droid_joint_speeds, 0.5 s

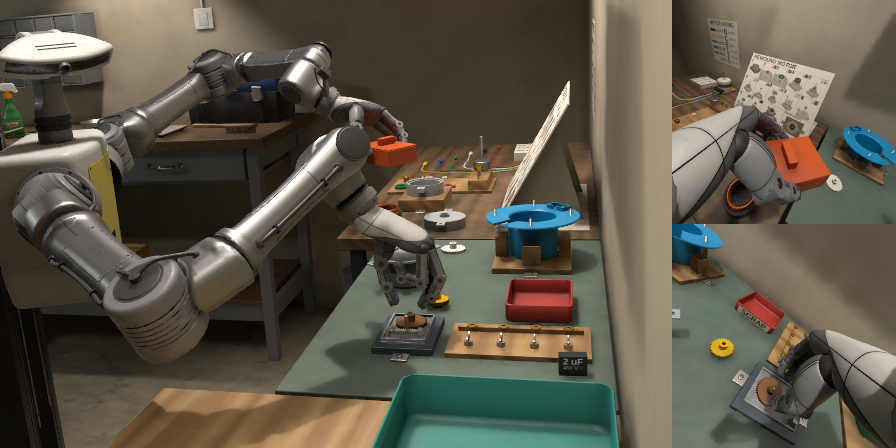R joints 42 71 -15 104 -125 94 -132, 617 -402 62, 0 0 -100, 93 -37 0, 29, tips 15 27 134, 25 72 136, 6 72 136, -11 44 71. L joints 98 72 -79 103 -108 52 -74, 689 147 194, 30 -60 -74, -89 -45 0, 67, tips 12 -9 134, 26 -92 135, 7 -93 136, -11 -93 131. Torso joints 533. Camera 399 -1540 496, 10 96 -26, 99 -12 -8

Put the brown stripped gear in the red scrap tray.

[-0.06, -0.01, -0.03, 0.02, -0.04, -0.06, 0.03, 0.91, 0.001, 0.017, -0.004, -0.001, -0.011, -0.003, 0.000, -0.010, -0.003, 0.000, 0.000, -0.002, 0.00, 0.00, 0.00, 0.00, 0.00, 0.00, 0.00, 0.49, 0.000, 0.000, 0.000, 0.000, 0.000, 0.000, 0.000, 0.000, 0.000, 0.000, 0.000, 0.000, 0.000]
